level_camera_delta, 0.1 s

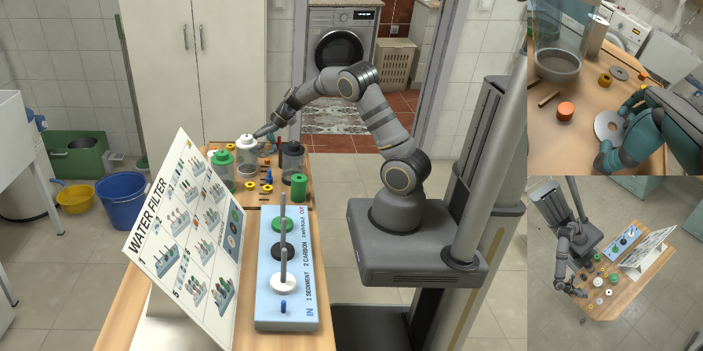R -5 678 1170, -2 95 -30, -100 0 5, 25, tips 13 13 90, 13 66 91, 5 37 61. Base. Camera 684, 0 55 84, 100 0 0

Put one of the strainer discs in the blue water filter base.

R499497500500500500485t499504500i500496499m500500498 B500500500
